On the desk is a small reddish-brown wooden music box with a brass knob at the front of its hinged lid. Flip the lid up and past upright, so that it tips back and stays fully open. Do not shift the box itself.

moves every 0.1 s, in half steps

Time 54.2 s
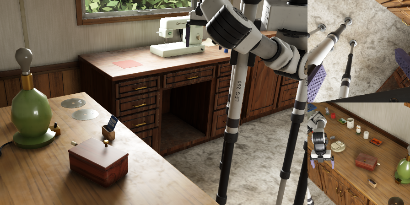C523 R551571552501600500402501520110e552537464

hold
R492502492
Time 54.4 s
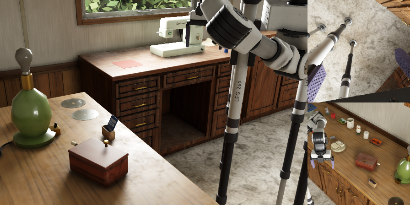C523 R551571552501600500402501520110e552537464

R479508483500502500493
R459514468498504501500
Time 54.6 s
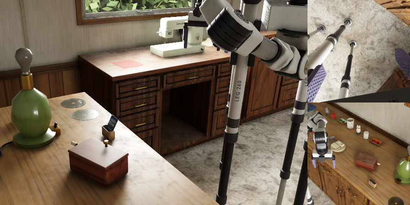C523 R548572549501600500402501521106e553538463

R440520454498504501486
R427526443498506501500e524518461
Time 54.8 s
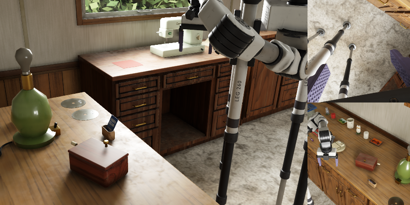C523 R541574544501600500403501523096e554542459

R422530436496508500494e539494459
R420532433495508502500e531500467
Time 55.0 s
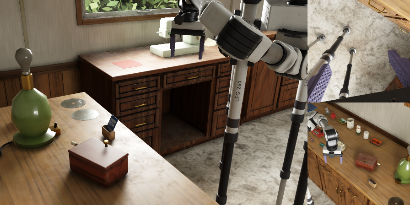C523 R532578537501600498403501526090e557542455

R416532434496508502492
R416534434496508502500e517510479
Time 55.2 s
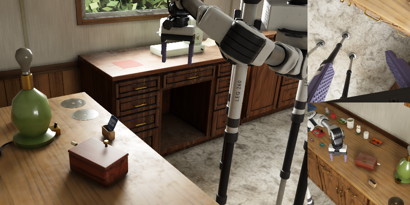C523 R523582530501600497404502529082e559544452

R419536435496508502492e520496485
R419536435495508504500
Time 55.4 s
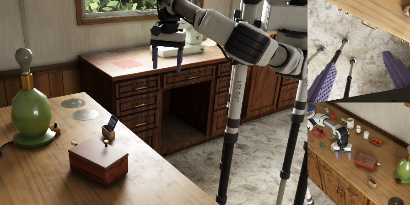C523 R514586523500600496405501532074e561544450

R417536436495510504491
R419540435495510502500
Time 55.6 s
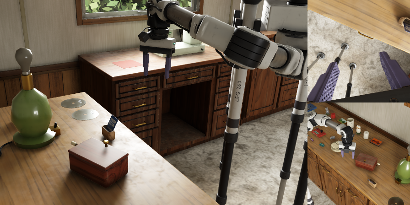C523 R505590516499600494406501535065e561546449

R422542436495510502490
R421544439495512504500
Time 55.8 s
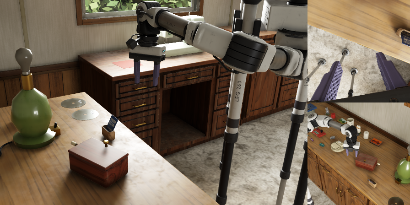C523 R497595509498600493408501539055e561549448

R421548439495512504489
R422552438495512504500
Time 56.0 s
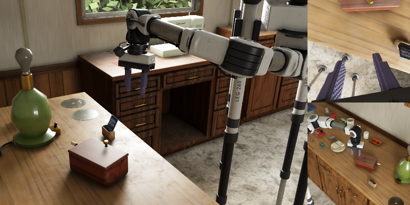C523 R488600502497600491410501543044e559552449

R426556441495514504500
R429562444493516505500
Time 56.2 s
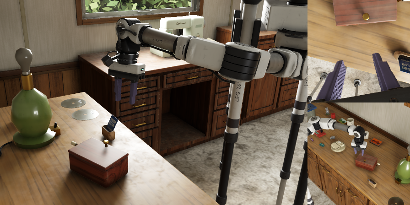C523 R480606496495599490412501547044e558555449

R433570448493516505500
R444570457493516505500
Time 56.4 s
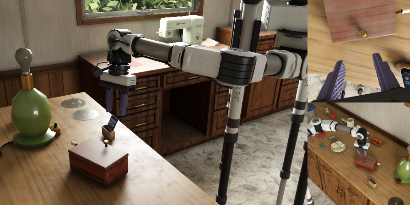C523 R475612491494599488414501551044e556559450

R460564469493516505500
R477550482495512504500
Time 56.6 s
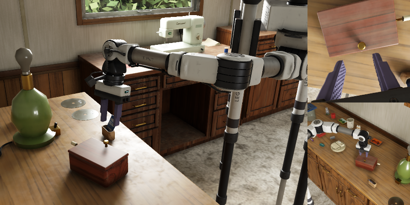C523 R470621487491599486418501557044e555563451

R487536490
R494520496
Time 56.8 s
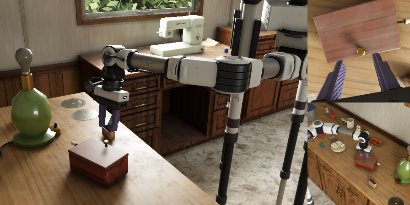C523 R469624486491599486419501558044e554565451

R498508501
hold
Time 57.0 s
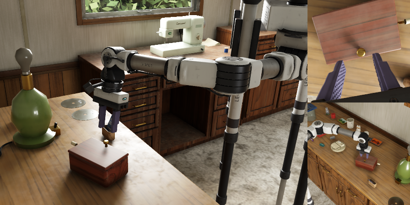C523 R469625486490599486419500558044e554565451

hold
R500502500500500500497
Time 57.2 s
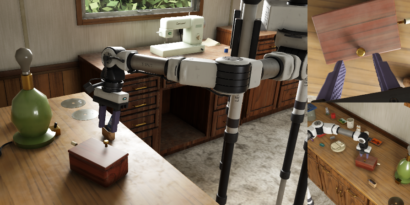C523 R469625486490599486419500558044e554565451

R497510499
R495520498
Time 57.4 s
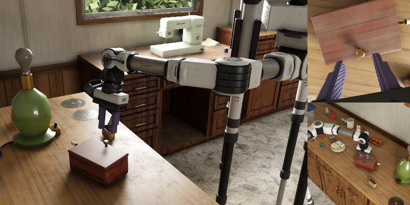C523 R468626486490599486419500558044e554565451

R492532497501502502500
R489542496
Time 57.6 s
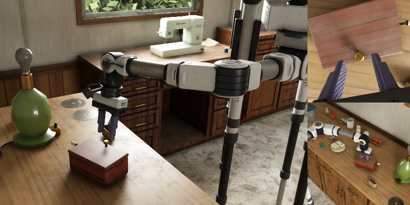C523 R467630486490598486419500559041e554567451

R491544495500500500497
R493538494
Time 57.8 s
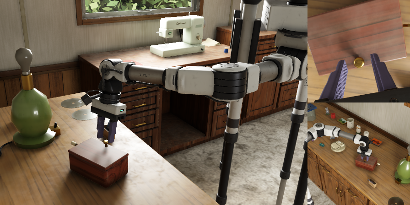C523 R466635485490598486419500559038e553570452

R497528497500500500497
R499518498
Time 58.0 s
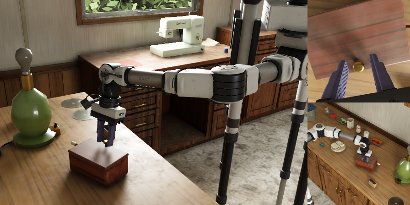C523 R466638485490599486419500559035e553571452

R499508498501500502497
hold
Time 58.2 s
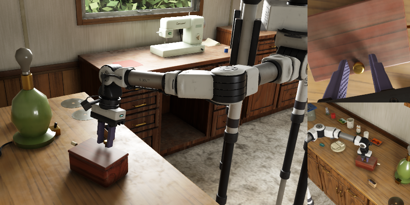C523 R466638485490599486419500559032e553572452

hold
R500500500500500500497
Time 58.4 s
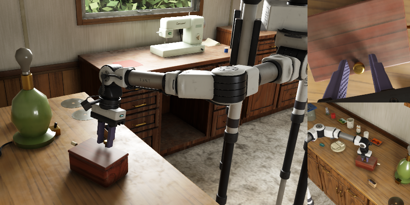C523 R466638485489598486419499559029e553572451

hold
R500500500500500500497
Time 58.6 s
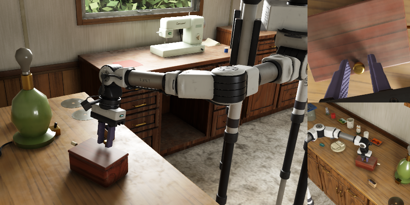C523 R466638485489598486419499559026e553572451

hold
R500500500500500500497
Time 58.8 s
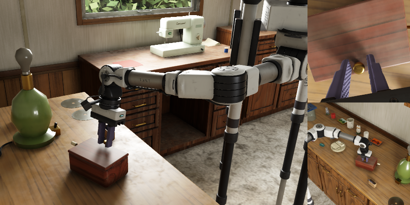C523 R466638485489598486419499559023e553572451

hold
R500500500500500500497
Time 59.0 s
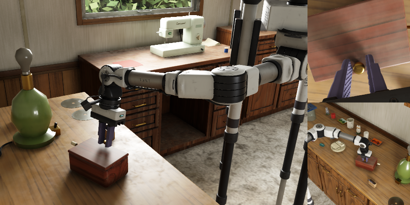C523 R466638485489598486419499559020e553572451

hold
R500500500500500500497
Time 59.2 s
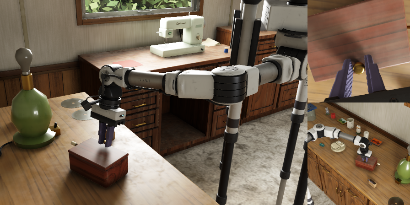C523 R466638484489598486419499558017e553572451

hold
R500500500500500500497
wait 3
R497492499
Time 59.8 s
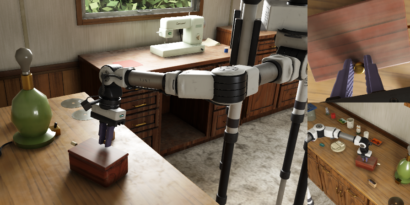C523 R466638484489598486419499558017e553572451

R497484497
R492472492
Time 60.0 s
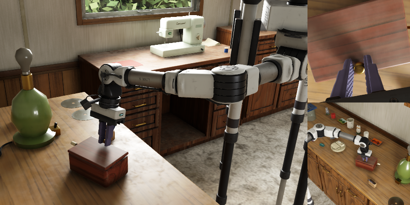C523 R466637484489599486419499558017e553571452

R490464487
R485460480498500501500
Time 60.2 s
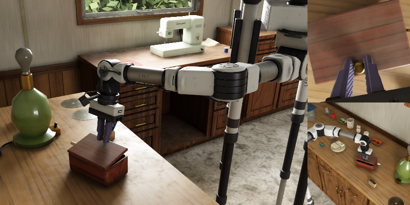C523 R465633483489599487419499559017e553569452

R482460475
R478460470
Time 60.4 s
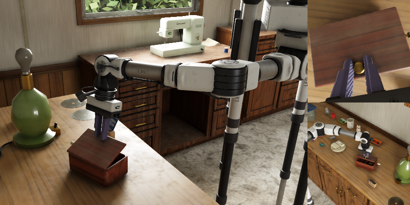C523 R463630481489598486419500559017e553567452

R477466467
R475470463
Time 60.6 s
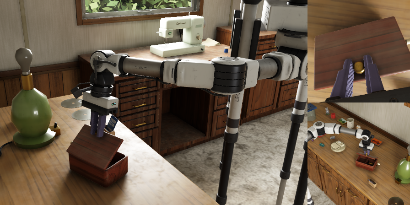C523 R460625477489598486419499559017e552565453

R472476462
R471482460
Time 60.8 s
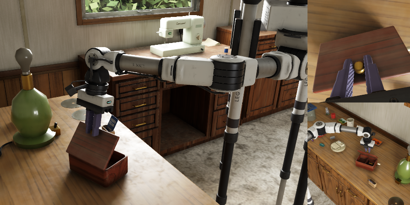C523 R457622473489598486419499559017e551564455

R471488458
R471494458
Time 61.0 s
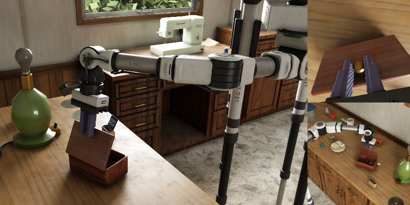C523 R454620468489598486419499559017e550564457

R471498458
R472504462
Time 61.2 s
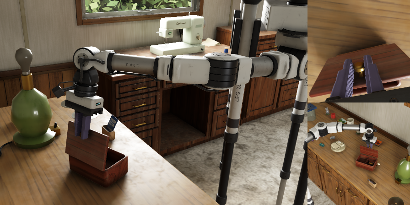C523 R451620464489599487419499559017e548565459

R477506467
R481506476
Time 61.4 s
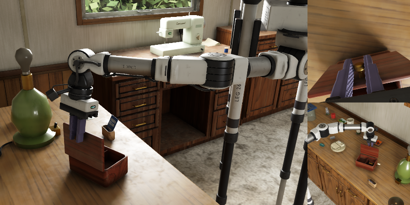C523 R449621460489599487419499559017e546566462

R485506480
R490504487498500501500
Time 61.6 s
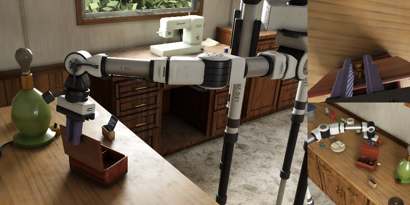C523 R447622459489599487419499559017e544566464

R494502492
R498500495
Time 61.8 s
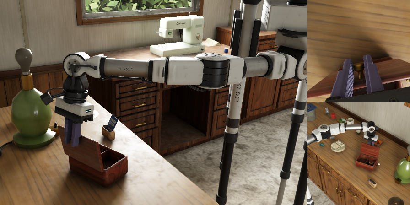C523 R446622457489598486419499559017e544567465

hold
hold
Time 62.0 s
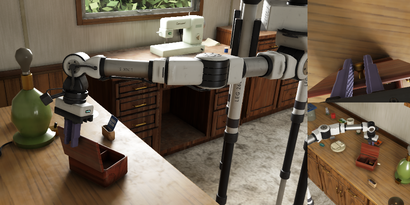C523 R446623457489598486419499559017e544567465

R500498500500500500510
hold
hold
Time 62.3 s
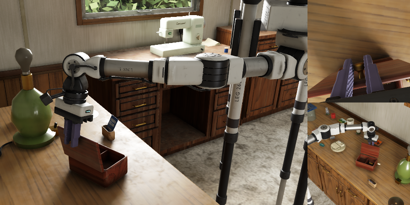C523 R446622457489598486419499559023e544567465

hold
hold
hold
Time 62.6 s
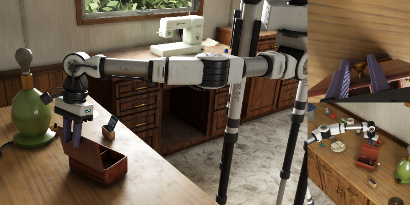C523 R446622457489598486419499559027e543566465

R500494500500500500503
R497480499
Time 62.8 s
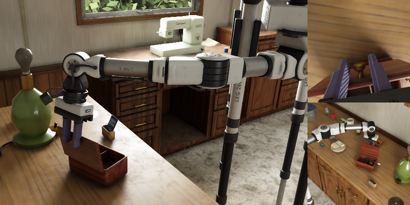C523 R446622457489598486419499559030e543566465

R497458499500500500509
R499434498
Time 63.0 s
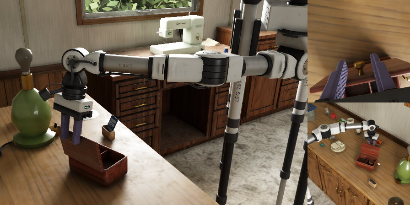C523 R446618457489598486419499559039e543564466

R503420503499500498510
R510416513
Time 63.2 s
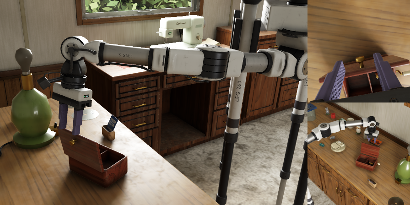C523 R446609457489598486419500559049e543560467

R518424527500500500508
R527438536
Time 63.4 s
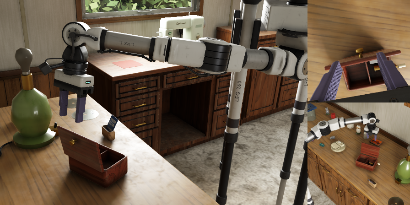C523 R448600460489598486419500559057e544555466

R527458536
R520476530
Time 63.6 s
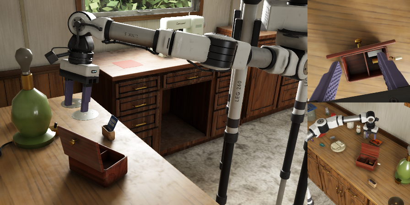C523 R451595464489598486419499559057e547552463

R513488519
hold
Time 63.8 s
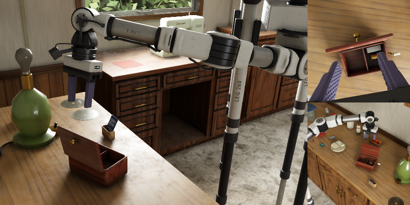C523 R453594466489598486419500559057e548551462

R501500502500500500503
hold
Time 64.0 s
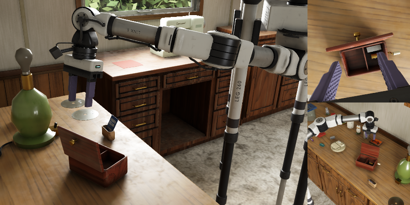C523 R453594466489598486419500559057e548551462

hold
hold
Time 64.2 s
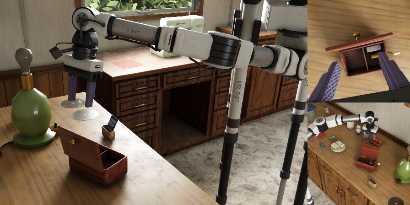C523 R453594466489598486419500559060e548551462

hold
hold
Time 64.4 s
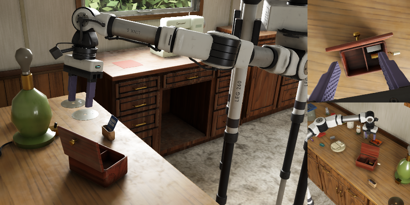C523 R453594466489598486419500559060e548551462

hold
hold
